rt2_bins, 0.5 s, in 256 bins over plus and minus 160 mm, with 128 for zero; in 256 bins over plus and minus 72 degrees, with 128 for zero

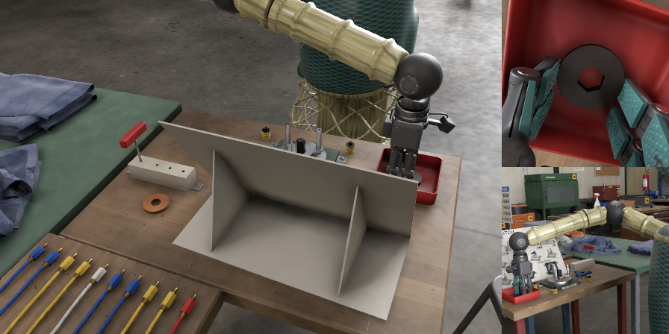R 726 267 22, 0 0 -100, 100 -2 0, 56. Camera 1534 289 658, -71 -34 -62, -38 92 -7

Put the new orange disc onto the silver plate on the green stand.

0 127 128 127 128 128 128 98
